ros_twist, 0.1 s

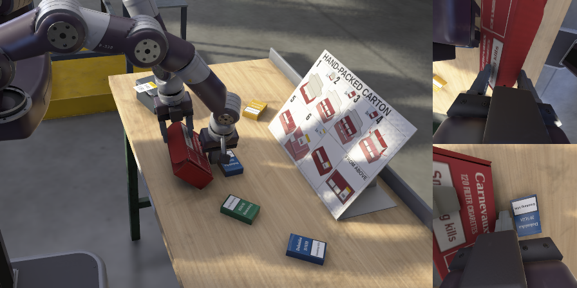R 558 -102 33, -2 31 -95, 100 8 0, 0. L 465 -54 92, 14 3 -99, -99 0 -14, 60. Base. Camera 267 -1070 858, 23 76 -61, 97 -24 7

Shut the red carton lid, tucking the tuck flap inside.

right_twist: {linear: {x: -0.009, y: -0.001, z: 0.002}, angular: {x: 0.00, y: 0.00, z: 0.00}}
right_gripper: {position: 0.000}
left_twist: {linear: {x: -0.007, y: -0.001, z: 0.003}, angular: {x: 0.00, y: 0.00, z: 0.00}}
left_gripper: {position: 0.053}
cmd_vel: {linear: {x: 0.000, y: 0.000}, angular: {z: 0.00}}
